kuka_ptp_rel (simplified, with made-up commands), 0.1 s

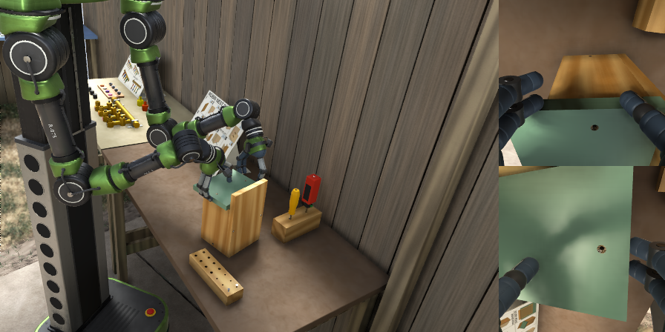R joints -27 2 118 36 -73 144, 462 73 1077, 12 29 -95, -36 -88 -31, 80, tips 0 -49 145, 12 48 147, -12 49 146. L joints 8 6 117 25 -90 153, 518 223 1063, -3 -7 -100, 88 -48 1, 70, tips 0 44 145, 12 -43 146, -12 -43 147. Torso joints 758. Base. Camera 889 -960 1781, -27 84 -48, 93 36 11

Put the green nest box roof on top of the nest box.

R: PTP_REL {A1 0.10, A2 -0.18, A3 0.09, A4 0.09, A5 0.03, A6 -0.13}
R: GRIP(65.5)
L: PTP_REL {A1 0.14, A2 0.08, A3 -0.16, A4 0.07, A5 0.02, A6 -0.14}
L: GRIP(71.4)
